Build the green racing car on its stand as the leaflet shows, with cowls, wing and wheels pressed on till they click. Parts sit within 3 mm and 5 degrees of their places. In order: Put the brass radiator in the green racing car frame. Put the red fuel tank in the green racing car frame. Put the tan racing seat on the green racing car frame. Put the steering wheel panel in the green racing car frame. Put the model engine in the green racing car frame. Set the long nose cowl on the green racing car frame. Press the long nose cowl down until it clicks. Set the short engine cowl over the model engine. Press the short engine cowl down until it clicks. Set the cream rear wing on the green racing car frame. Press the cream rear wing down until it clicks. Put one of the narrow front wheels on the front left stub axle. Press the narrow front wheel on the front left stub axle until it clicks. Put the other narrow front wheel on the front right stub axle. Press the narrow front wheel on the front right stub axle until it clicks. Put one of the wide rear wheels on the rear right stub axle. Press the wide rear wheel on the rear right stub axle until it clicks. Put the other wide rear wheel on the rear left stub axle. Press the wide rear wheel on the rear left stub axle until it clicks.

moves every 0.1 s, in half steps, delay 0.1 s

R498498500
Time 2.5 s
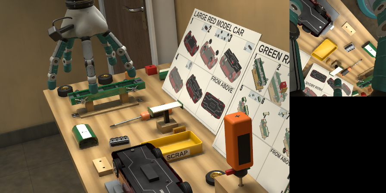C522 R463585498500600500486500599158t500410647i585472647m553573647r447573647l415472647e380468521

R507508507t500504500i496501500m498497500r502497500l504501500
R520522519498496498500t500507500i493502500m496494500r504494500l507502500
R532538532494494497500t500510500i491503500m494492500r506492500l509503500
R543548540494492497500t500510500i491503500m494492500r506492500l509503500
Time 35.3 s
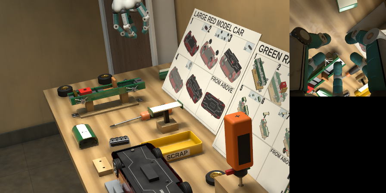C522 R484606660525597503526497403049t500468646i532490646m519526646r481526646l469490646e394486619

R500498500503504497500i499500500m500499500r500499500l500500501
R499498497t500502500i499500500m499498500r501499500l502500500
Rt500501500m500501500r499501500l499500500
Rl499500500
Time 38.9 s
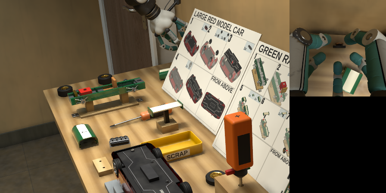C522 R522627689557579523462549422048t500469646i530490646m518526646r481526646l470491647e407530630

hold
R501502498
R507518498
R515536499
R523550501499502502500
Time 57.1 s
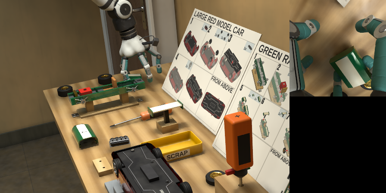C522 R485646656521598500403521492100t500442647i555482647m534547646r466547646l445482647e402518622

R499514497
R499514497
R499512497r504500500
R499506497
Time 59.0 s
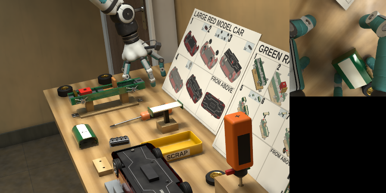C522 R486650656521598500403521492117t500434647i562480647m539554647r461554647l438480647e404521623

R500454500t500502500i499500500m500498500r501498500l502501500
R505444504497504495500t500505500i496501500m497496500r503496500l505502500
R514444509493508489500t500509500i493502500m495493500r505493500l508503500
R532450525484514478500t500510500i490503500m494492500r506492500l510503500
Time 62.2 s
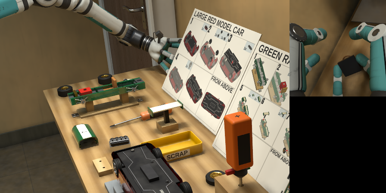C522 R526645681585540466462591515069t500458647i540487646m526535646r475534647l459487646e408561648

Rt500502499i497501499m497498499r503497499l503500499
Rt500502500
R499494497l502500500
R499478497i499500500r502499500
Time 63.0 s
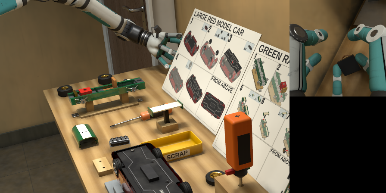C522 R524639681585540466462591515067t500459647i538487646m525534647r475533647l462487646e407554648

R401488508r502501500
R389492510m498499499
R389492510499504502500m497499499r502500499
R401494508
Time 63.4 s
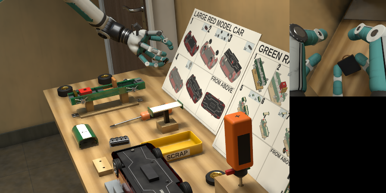C522 R503636683585540466463592515068t500459647i539487646m525533647r475534647l461487647e398541651

R418498507
R446510504r503499499
R473520500
R490516499
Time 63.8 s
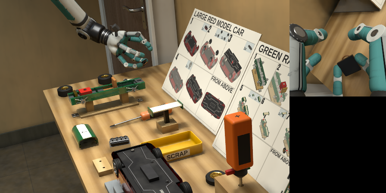C522 R486636685584541464462591516067t500459647i539487646m525533647r475534647l461487647e390535654

Rr503499499
Rr503498499
hold
Rm497500500
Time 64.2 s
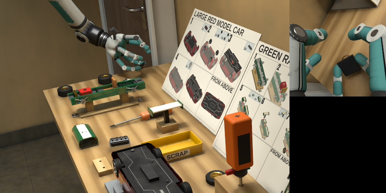C522 R485639685584541464462591516067t500459647i539487646m525533647r475534646l461487647e390536655

R501500498502500501500
R503504497506502506500r504499500
R504508495510502509500m496499499
R501510496
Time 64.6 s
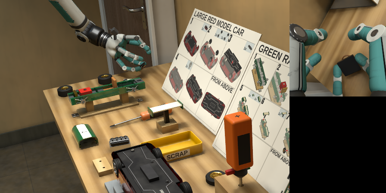C522 R485639685583543464460590518067t500459647i539487646m525534647r475533646l461487647e391536654

R499514497
R499516497
R499516497
R499514497
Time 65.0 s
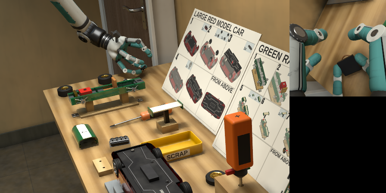C522 R485643685582546465458589520066t500459647i539487646m524533647r475533647l461487647e392537654

R499510497
R499504497
hold
hold
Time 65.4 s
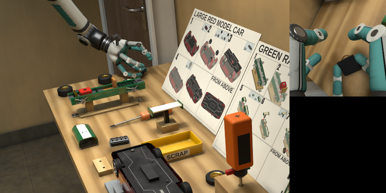C522 R485646685582546465458589520066t500459647i539487646m524533647r475533647l461487647e392539655

R501496498t500497500i503499500m498502499r503502500l497499500
R501494496t500498500i501500500m497501499r503501500l498499500
R501492496t500496500i504499500m499504499r501504499l495499500
R501492496t500499500i501500500m498502500r502502499l499500500
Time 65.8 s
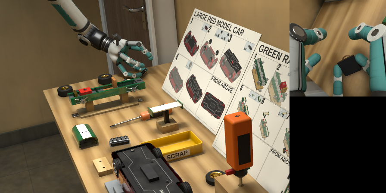C522 R486645685582546465458589520069t500457647i541487647m525534646r476534647l460487647e392539655

R501494496t500496500i504499500m500504500r499505499l496499500
R501494496t500496500i505499500m502505500r498505500l496498500
Rt500496500r497505500
Rm503503500
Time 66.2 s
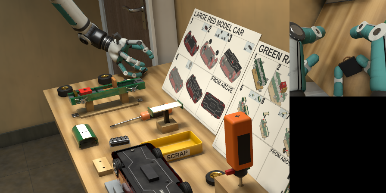C522 R486644684582546465458589520078t500453647i544486647m526539646r474539646l456486647e392538654

Rm502500500r498500500
Rm502499500l499500500
R499494497r499498500
R499476497501500503500
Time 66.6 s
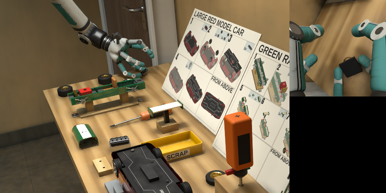C522 R486644684582546465458589520083t500451647i547485647m529540646r471541646l454485647e392538654

R499460497499504508500
R501464498500514525500
R505480497501522542500
R515494494507522555500
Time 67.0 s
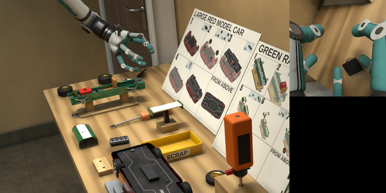C522 R486638684572556460449583523083t500451647i547485647m529540646r471540646l453485647e392534652

R525506489516520562500
R531512483525514565500
R533516481536506564500
R528512484545498561500
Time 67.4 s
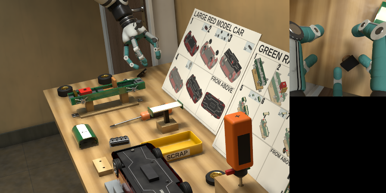C522 R491641682533587463421547540083t500451647i547485647m529540646r471540646l453485647e400538647

R517506487552490555500
R508500490547488543500
R502496492536492531500
R499498496522496518500
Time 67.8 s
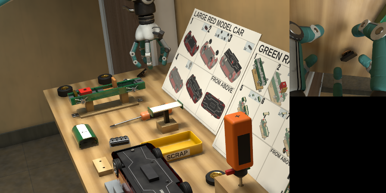C522 R493643681500600496409501542082t500451647i547485647m529540646r471540646l453485647e411542636

R499498496508498507500
hold
hold
hold
hold
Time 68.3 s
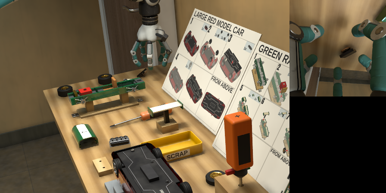C522 R493643681494600502409494541082t500451647i547485647m529540646r471540646l453485647e413544633

R499518497
R499536497
R499540497
R499532497t500502500i498500500m499499500r501499500l502501500
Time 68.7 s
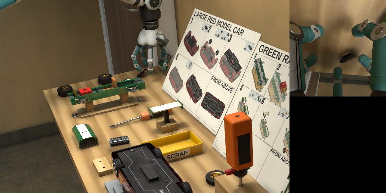C522 R493648681494600502409494541082t500451647i547485647m529540646r471540646l453485647e414546633

R496518499
R494506500t500503500i496501500m498497500r502497500l504501500
R494498500i499500500m500499500r501499500l501500500
R494496500t500505500i496501500m498497500r502497500l504501500
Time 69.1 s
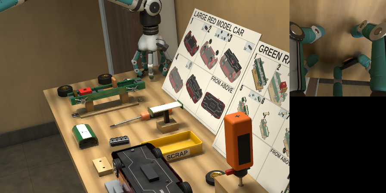C522 R493652682494600502409494541078t500454647i544486647m528539646r472538646l456486647e415549634

R494498500t500505500i495502500m497496500r503496500l505502500
R494498498
Ri497501500m497496500r502497500
Rt500503499i498501499m499498499l503501499
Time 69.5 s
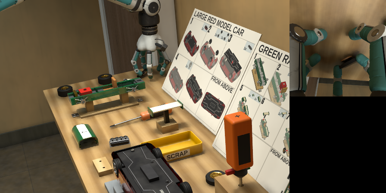C522 R492652682494600502409494541069t500459647i540487647m526535646r475534646l460487647e414548634

Rt500501500i499500500m498498500l501500500
Rr502499500
R498494499t500499500l499500500
R496476499500498500500
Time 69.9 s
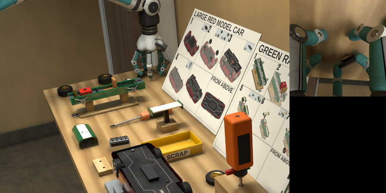C522 R492652682494600502409494541067t500460647i539487646m525533646r475533647l462487646e414548634

R492456498501496496500m498499500r502499500
R475444498498492487500
R454442498495488477500m497499500r503499500
R438444497495484469500
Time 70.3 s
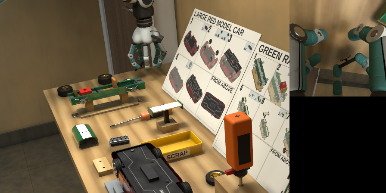C522 R489643682501600501407501537066t500459646i539487646m525533647r475533647l461488646e411539633

R432446495495482465500r503500500
R428444495493480464500m497500500
R419442497492480461500
R415438497490480459500
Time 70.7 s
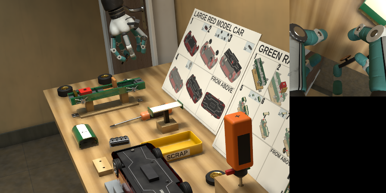C522 R474631681528596499407528523066t500459646i539487646m525533647r475533647l461488646e393515631

R413436497488480460500
R415438495485480462500r503500499
R426446495483482463500
R439454495483486463500m496500499
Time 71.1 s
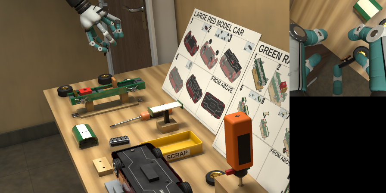C522 R456617681556583497417556505067t500459646i539487646m525533647r475533647l461488646e372500626

R456466498487488470500r504499499
R471478499492492480500
R487488496495496490500
Rm496499499
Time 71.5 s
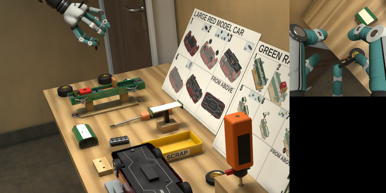C522 R448610681571570496430571493067t500459646i539487646m524534647r475533647l461488646e362496623

hold
hold
hold
hold
B500498500
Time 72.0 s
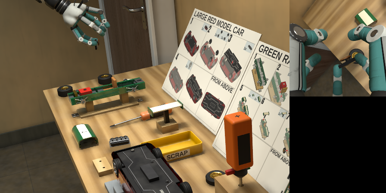C522 R448610681572570495430571493066t500459646i539487646m524533647r475533647l461488646e362495623

B500496500
Rr505499499 B500495500
Rm496499499 B500494500
B500492500
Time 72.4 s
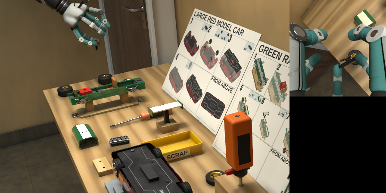C522 R449610679571570495430571493066t500459646i539487646m524533647r475533646l461488646e363495622

B500491500
B500491500
B500490500
R498498499 B500490500
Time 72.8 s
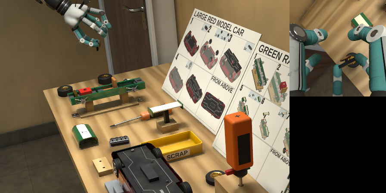C522 R450610676571570495430571493066t500459646i539487646m524533647r476533646l461488646e364495618

B500490500
B500490500
B500491500
B500492500
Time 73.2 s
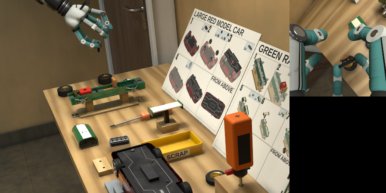C522 R451610672571570495430571493066t500459646i539487646m524533647r476533646l461488646e365495614

B500493500
B500494500
B500496500
Rm495499499r506500499 B500497500
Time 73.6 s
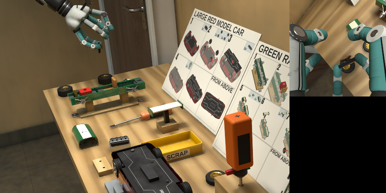C522 R452610669571570495430571493066t500459646i539487646m524533647r476533646l461488646e366495611

Rr506500500
hold
B500498500
Rr506498499 B500496500
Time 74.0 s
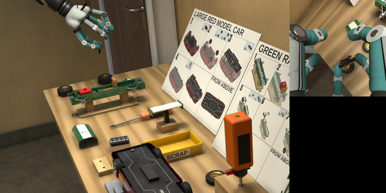C522 R453610668571570495430571493067t500459646i539487646m524533646r476534647l461488646e367495611

B500494500
B500493500
B500492500
B500492500
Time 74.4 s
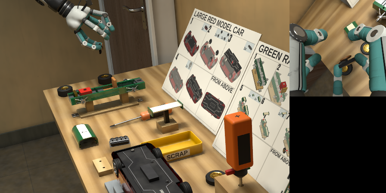C522 R454610666571570495430571493067t500459646i539487646m524533647r476534647l461488646e367495608

B500491500
Rr505498498 B500490499
B500490499
B500490500
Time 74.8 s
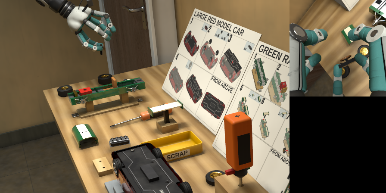C522 R455610662571570495430571493066t500459646i539487646m524533647r476533647l461488646e369495605

B500490500
B500491500
B500492500
B501493500
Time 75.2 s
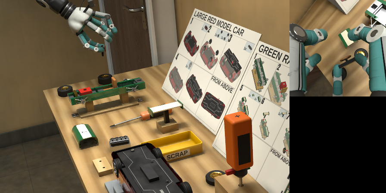C522 R456610658571570495430571493066t500459646i539487646m524533646r476533646l461488646e370495601

B501494500
B500496500
B499497500
hold
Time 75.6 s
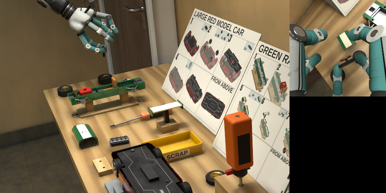C522 R457610656571570495430571493066t500459646i539487646m524533647r476533646l461488646e371495598

hold
B501498500
Rm494499499 B501496500
B500495500
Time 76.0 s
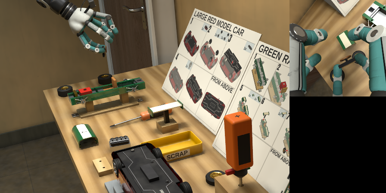C522 R457610655572570495430571493066t500459646i539487646m524533647r476533646l461488646e371495598

B500493500
B500492500
Rr506500499 B500491500
B500490500
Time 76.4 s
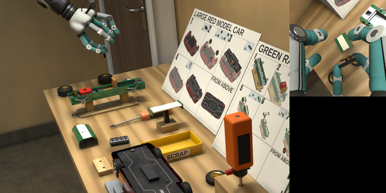C522 R458610652571570495430571493066t500459646i539487646m524533647r476533646l461488646e372495595

B500490500
Rm494499500r506500500 B500490500
B500490500
B500491500
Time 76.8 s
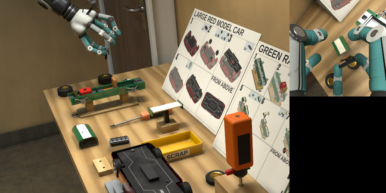C522 R460610648571570495430571493067t500459646i539487646m524533647r476534647l461488646e374495591

B500491500
Rm494499499r506498499 B500492500
B500493500
Rm494499498 B500495500
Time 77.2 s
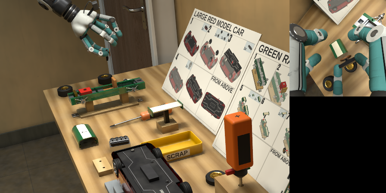C522 R461610644571570495430571493067t500459646i539487646m524533647r476534647l461488646e375495587

B500496500
Rr506498498
B500499500
B500499500
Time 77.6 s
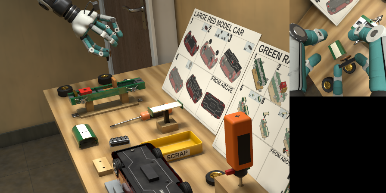C522 R462610643571570495430571493066t500459646i539487646m524533647r476533647l461488646e375495585

B500497500
B500496500
B500494500
B500493500
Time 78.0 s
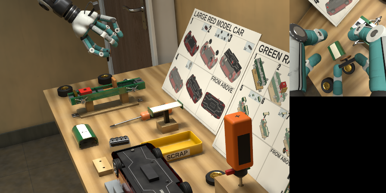C522 R462610642571570495430571493066t500459646i539487646m524533647r476533646l461488646e376495584

B500492500
Rm493499498 B500491500
Rr505499499 B500490500
Rm493499499 B500490500
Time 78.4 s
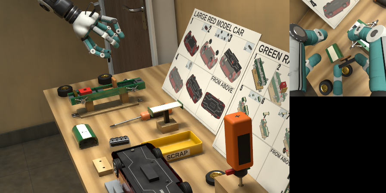C522 R463610638571570495430571493066t500459646i539487646m524533646r476533646l461488646e377495581

B500490499
B500490499
B500491500
B500491500
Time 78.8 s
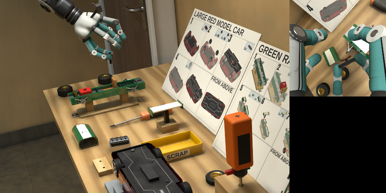C522 R465610634571570495430571493066t500459646i539487646m524533647r476533646l461488646e378495577

B500492500
B500493500
B500495500
Rm494498499r506500499 B500496500
